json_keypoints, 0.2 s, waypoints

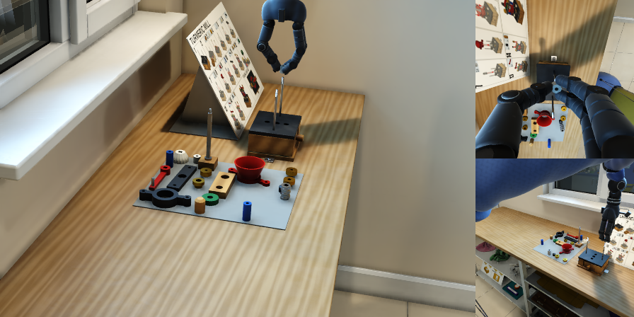R 774 -328 213, -5 -1 -100, -99 -15 5, 3, tips 0 -15 176, 15 10 178, -15 11 178. Base. Camera 261 1483 814, 29 -86 -42, -94 -35 6
{"arm": {"points": [779.8, -326.9, 332.6, 785.2, -326.3, 212.1, 762.7, -329.8, 213.3], "thumb": [0.0, -14.5, 176.4], "index": [15.2, 10.2, 177.9], "middle": [-15.2, 11.4, 178.2]}, "base": [0.0, 0.0, 0.000]}

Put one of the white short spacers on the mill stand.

{"arm": {"points": [779.5, -326.4, 327.0, 783.5, -325.9, 206.7, 763.7, -329.0, 207.7], "thumb": [0.0, -6.3, 173.0], "index": [15.2, 5.1, 175.3], "middle": [-15.2, 3.4, 175.2]}, "base": [0.0, 0.1, 0.001]}
